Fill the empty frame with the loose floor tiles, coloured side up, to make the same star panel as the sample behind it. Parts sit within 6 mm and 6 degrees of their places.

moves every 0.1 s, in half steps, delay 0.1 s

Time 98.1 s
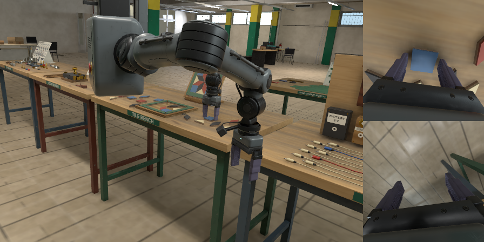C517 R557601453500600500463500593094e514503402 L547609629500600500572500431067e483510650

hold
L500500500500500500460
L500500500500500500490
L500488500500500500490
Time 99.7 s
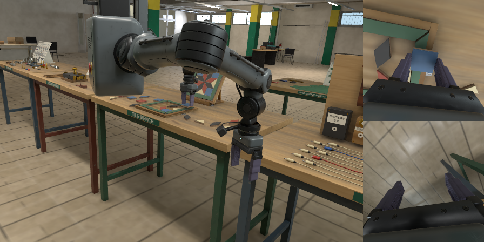C517 R557601453500600500463500593094e514503402 L514601668501600500572499430052e447505670

L465512542
L480510523
L492506509
hold
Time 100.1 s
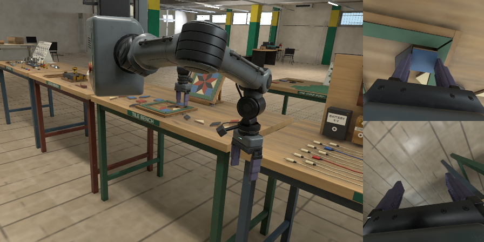C517 R557601453500600500463500593094e514503402 L507603676501600500572500430052e439506672

hold
hold
L500502500
L500506500
L500510500
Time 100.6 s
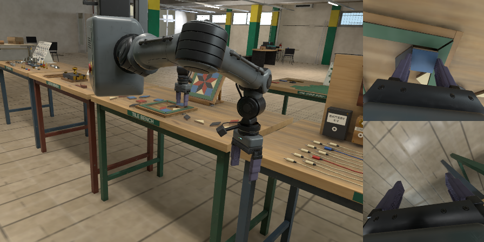C517 R557601453500600500463500593094e514503402 L507603676501600500572500430052e439506672

L500512500
L502510501
L502508501
hold
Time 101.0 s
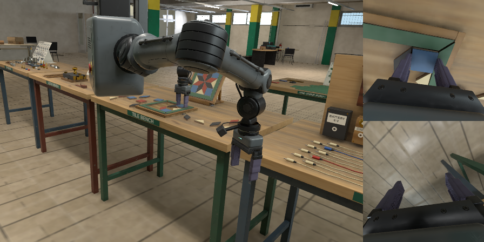C517 R557601453500600500463500593094e514503402 L507606676500600500572500430052e439507672

hold
hold
L500500500500500500510
L500500500500500500507
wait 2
